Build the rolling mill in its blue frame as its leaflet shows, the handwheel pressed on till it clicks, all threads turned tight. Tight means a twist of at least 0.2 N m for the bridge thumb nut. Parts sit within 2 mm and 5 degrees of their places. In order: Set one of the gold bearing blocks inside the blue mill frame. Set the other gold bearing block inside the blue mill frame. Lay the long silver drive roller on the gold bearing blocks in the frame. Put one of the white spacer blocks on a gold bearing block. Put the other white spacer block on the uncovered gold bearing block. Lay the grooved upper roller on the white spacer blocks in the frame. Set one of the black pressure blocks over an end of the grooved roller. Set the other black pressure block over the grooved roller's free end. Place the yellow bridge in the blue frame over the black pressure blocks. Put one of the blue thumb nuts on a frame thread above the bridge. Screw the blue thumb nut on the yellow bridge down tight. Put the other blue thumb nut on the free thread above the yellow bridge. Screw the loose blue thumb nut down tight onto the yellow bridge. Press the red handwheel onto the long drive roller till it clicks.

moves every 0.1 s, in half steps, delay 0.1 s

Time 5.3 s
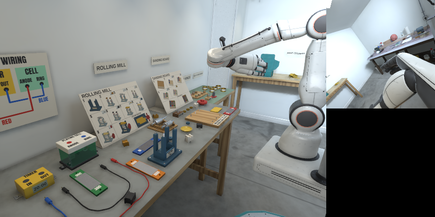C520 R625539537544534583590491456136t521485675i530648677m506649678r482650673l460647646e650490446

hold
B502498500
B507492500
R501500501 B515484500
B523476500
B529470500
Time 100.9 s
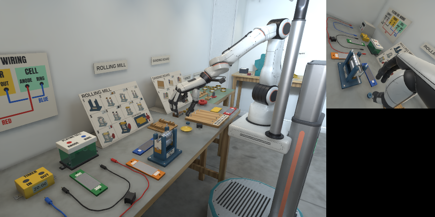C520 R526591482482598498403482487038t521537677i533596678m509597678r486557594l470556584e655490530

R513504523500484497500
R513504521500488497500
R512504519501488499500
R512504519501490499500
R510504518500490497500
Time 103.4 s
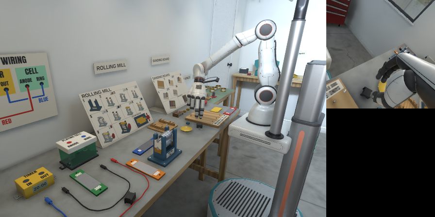C520 R557612529497600493476492403039t521537677i533596678m509597678r486557594l470556584e640491534

R509518510
R504506504503498497500
hold
hold
R502520493
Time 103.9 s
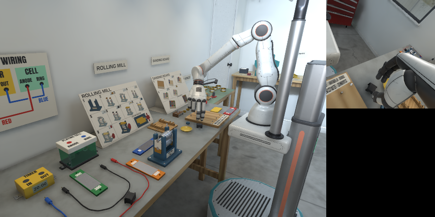C520 R559617532499600495483495402039t521537677i533596678m509597678r486557594l470556584e636492536

R501542486
R502550487
R502544496500500500500
R503530500
R503514500
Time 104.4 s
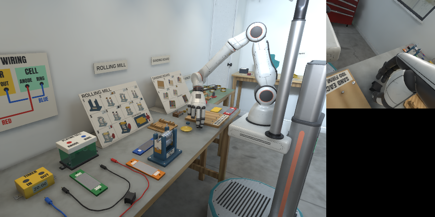C520 R559628530500600495483495402039t521537677i533596678m509597678r486557594l470556584e630494538

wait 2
R501498501
hold
Rt500504500i500496500m500498500
Rt500506500i500494500m500495500
Rt500506500i500494500
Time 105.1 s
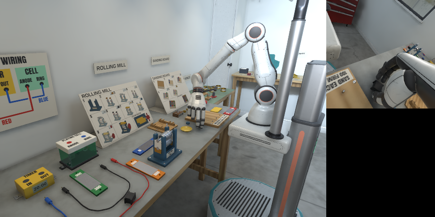C520 R559628530500600495483495402037t521537677i533596678m509596678r486557594l470556584e629494539

Rt500505500i500494500m500495500
Rt500499500i500494500m500495500
Rt500499500i500493500m500495500
Ri500499499m500495500
Rm500495500
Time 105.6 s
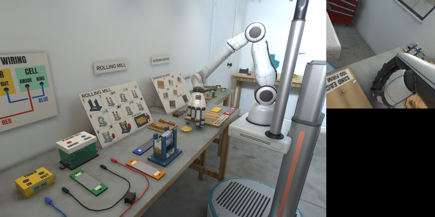C520 R559628530500600495483495402025t521541677i534587679m509588678r486557594l470556584e629494539

Rt501503499i500496499m500500499
Rt501510498i499492499m500497498r500500498l500500499
Rt501518496i499489498m500494497r500500496l501500496
Rt502522494i498488497m500491497r500500496l501501496
Ri498489496r500500496l501501496
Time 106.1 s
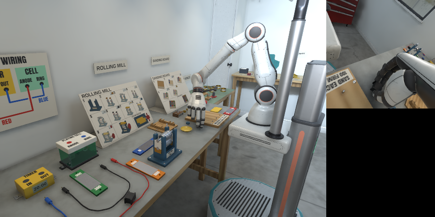C520 R559628530500600495483495402023t521542677i534585679m509586677r486557592l470556583e629494539

Rt503522494i498488496m499491497r500500496l501501496
Rm499491496r500500496
Rr500501496l500501497
Rr500501496l500501497
R501498501
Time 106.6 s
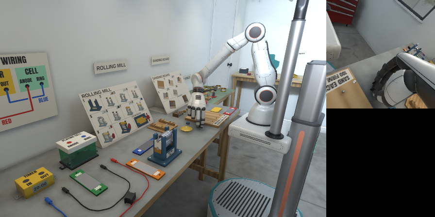C520 R559628530500600495483495402021t521542677i534584678m509586677r486557586l470557577e629494539

R501488501r499501496l500501497
R501476499
R495460488500502500500
R487448477500504500500r500502498l500501499
R474440459500506500500
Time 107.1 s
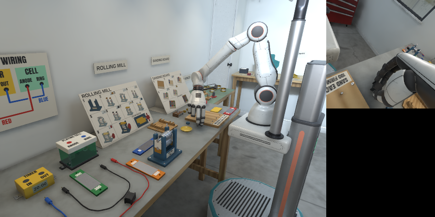C520 R559624529500600495482495402022t521542677i534584678m509586677r486559581l469559573e632493537

R462438443500510500500
R455440431500514500500
R451446426499514501500
R451452423497514503500
R451454423497516503500
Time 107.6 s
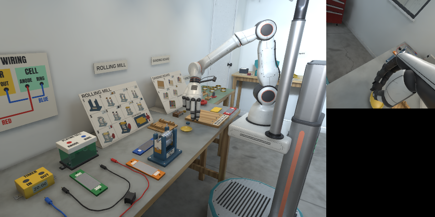C520 R549610515500600497474497403021t521542677i534584678m509586677r486560579l469560572e638491532

R449456422497516503500
R448458420497516503500
R448460420497516503500
R449462422497516503500
R447464422498516504500
